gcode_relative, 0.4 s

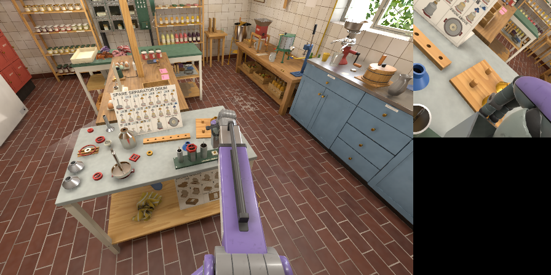R 625 -357 159, 0 -3 -100, 95 -31 0, 33, tips 15 20 122, 23 68 123, 7 68 123, -8 28 64, -17 31 56. Base. Camera 25 122 833, 61 -43 -67, -57 -82 0

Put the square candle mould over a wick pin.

G91 G1 X-0.4 Y0.0 Z-8.9 A0.0 B0.0 C0.0 S18.5
M100 (middle) 0.1 -1.3 -0.8
